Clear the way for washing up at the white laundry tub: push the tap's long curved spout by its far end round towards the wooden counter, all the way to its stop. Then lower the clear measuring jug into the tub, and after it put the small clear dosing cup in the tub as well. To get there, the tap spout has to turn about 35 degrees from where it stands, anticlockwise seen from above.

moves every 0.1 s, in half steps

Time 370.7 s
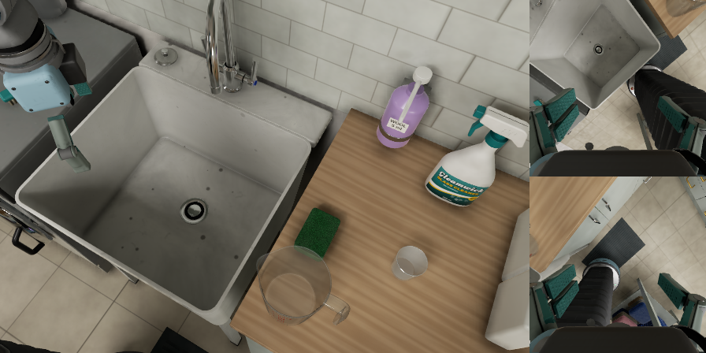C562 R534645207500600500528500404120e480608189 L434617332500600500529500404120e379539327

R500502497 L502502496
L504500499
L504502512503498498500
L504508535508492494500
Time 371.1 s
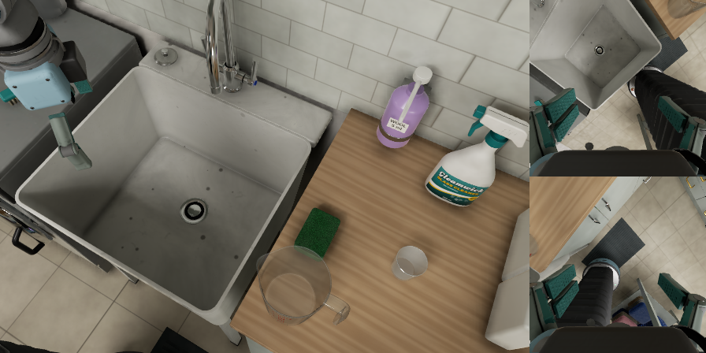C562 R534645207500600500528500404120e480608189 L434617335501600501530501405120e378540328

L504514558514486489500
L505520582518478484500
L507530598521470481500
L512538607524462479500
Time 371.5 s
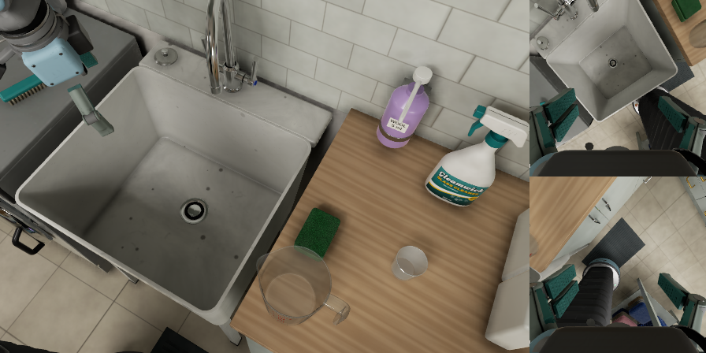C562 R533645207500600500528500404120e480608189 L435622353512598513547506412120e370556337

L513546606526454478500
L517552598525448476500
L520556585522446476500e501672522
L520556568520446477500
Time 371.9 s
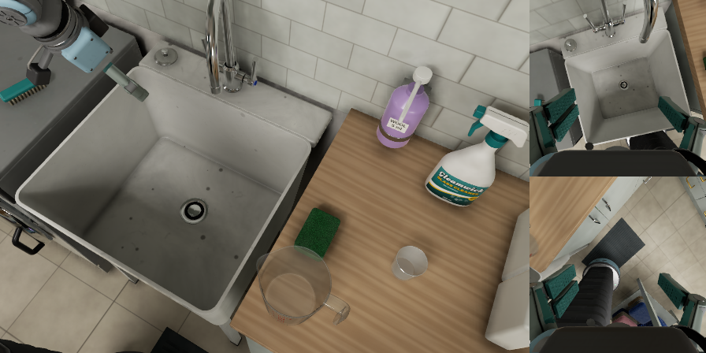C562 R534645207500600500528500404120e480608189 L437633374521592532576505435120e367584344

R502504496 L522556549515446481500
L520550535513452485500
L519542521509462488500
L513528510508474494500
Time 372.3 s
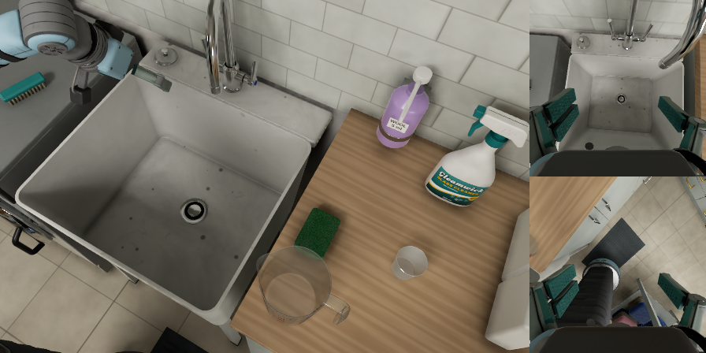C562 R534645207500600500528500404120e480608189 L440643381518588544592500462120e374608343

L508514501505486496500
hold
hold
hold
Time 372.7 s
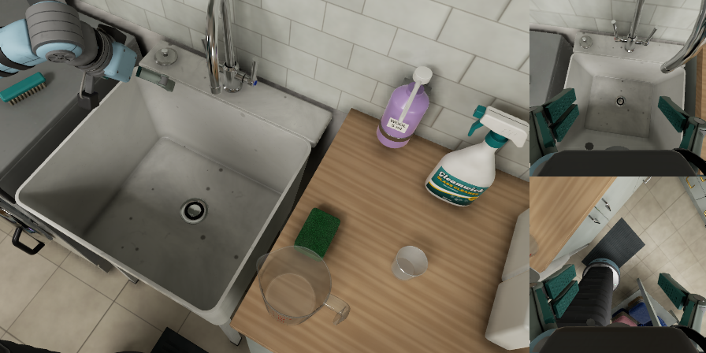C562 R534645207500600500528500404120e480608189 L441644381517587546594500466120e376612342

hold
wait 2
L505502494
hold
L505502494
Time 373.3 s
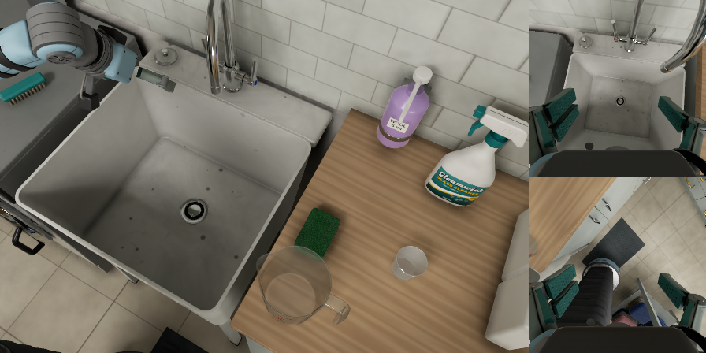C562 R534645207500600500528500404120e480608189 L441644381517587546594500465120e376612342

hold
hold
L518508507509500498460
L532518516515498496460
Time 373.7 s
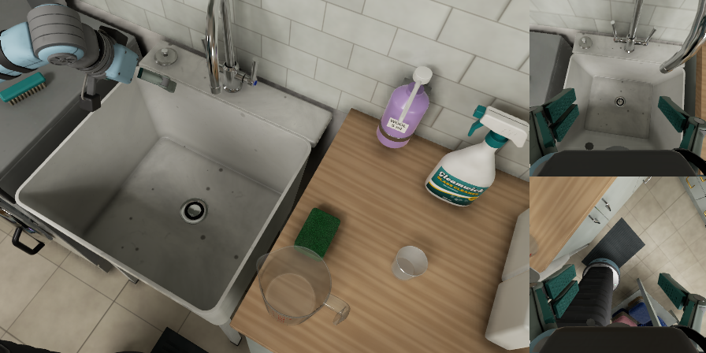C562 R534645207500600500528500404120e480608189 L442644381518586548594500465120e377615341

L540524520516496495460
L543524520516496495460
L545524519518496494460
L543524517520496493460
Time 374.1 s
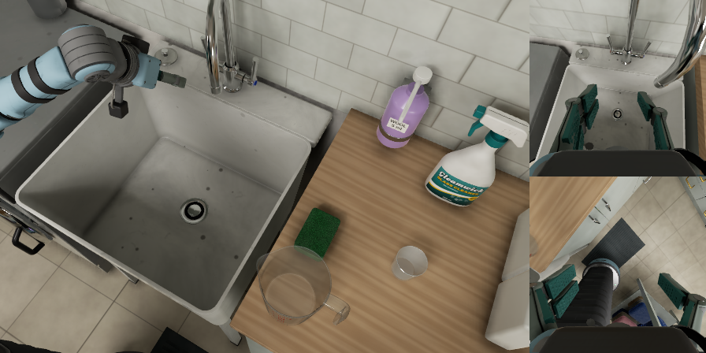C562 R534645207500600500528500404120e480608189 L450649386519580557595500468056e387626335

L543524517521496494460
L543522517519498495462
L545522516518498494500
L545522513518496494500
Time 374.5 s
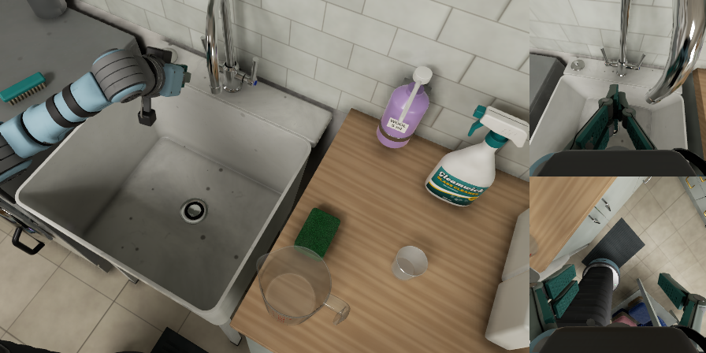C562 R534645207500600500528500404120e480608189 L459654391521571567596500470000e396633328

L552518505515498496500
L556510497512500496500
L559504495514504495500
L559500495518508494500
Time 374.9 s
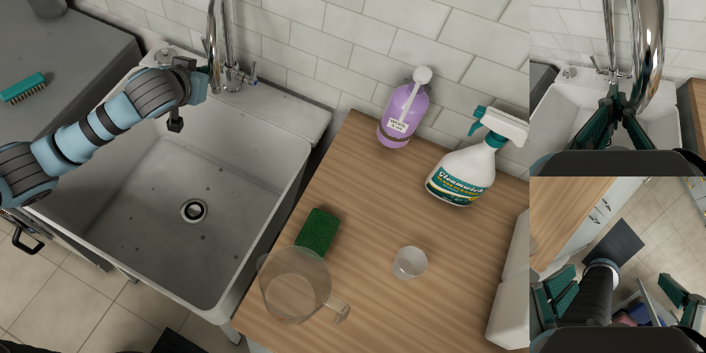C562 R534645207500600500528500404120e480608189 L470657392522564573596500471000e407636322

L558498501518510494500
L558500503518510494500
L556500507520510493500
L556500510520510493500
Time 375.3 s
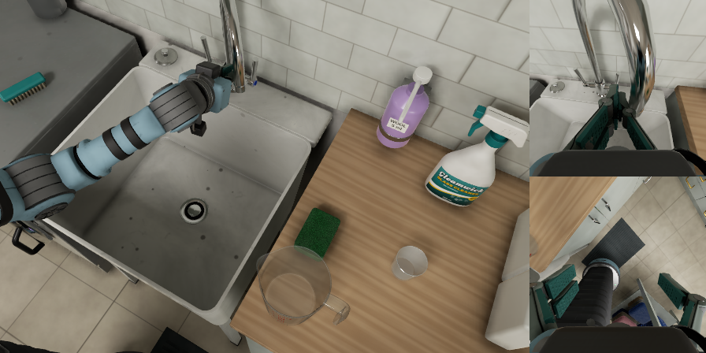C562 R534645207500600500528500404120e480608189 L482656394529553579594500465000e415636317

L551500511517508492500
L547498512515508493500
L539498508514508495500
L529498505509506495500
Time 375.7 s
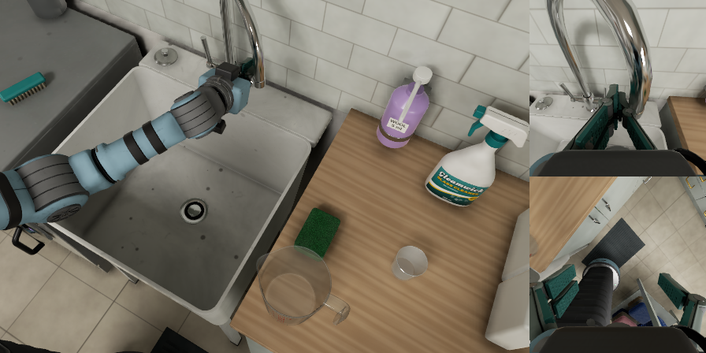C562 R534645207500600500528500404120e480608189 L492656397535543583592501461000e422633315

L517500499505504496500
hold
L501500494
hold
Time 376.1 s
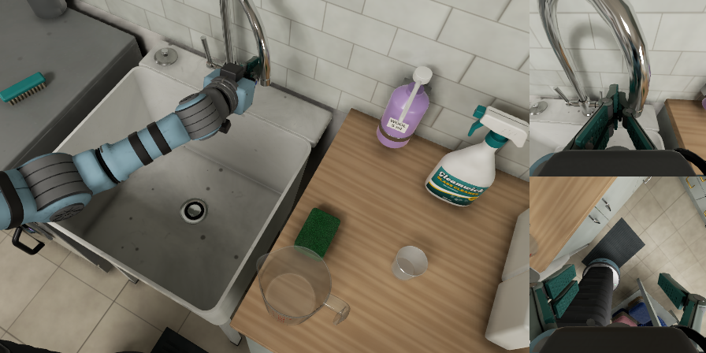C562 R534645207500600500528500404120e480608189 L494656398537541583591500459000e423632314

hold
hold
L499500496
L496498495
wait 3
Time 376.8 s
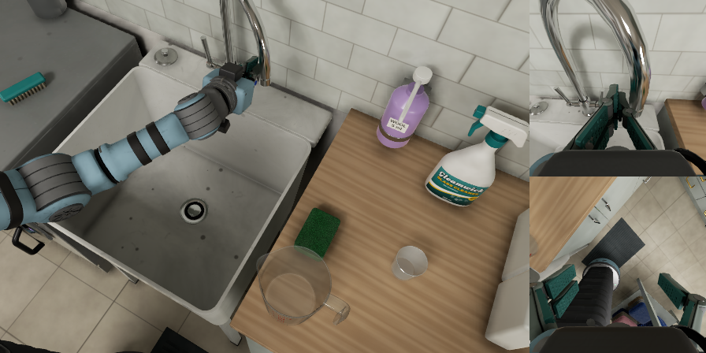C562 R534645207500600500528500404120e480608189 L494656398537541583591500459000e422632315

L503500498
L506500501
L508502501
L510500500
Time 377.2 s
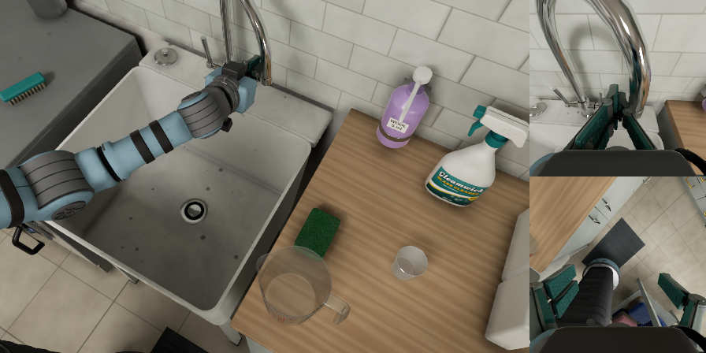C562 R534645207500600500528500404120e480608189 L495656399537541583591500459000e424630315

L508500501
L508500501
L508500501
L510498500
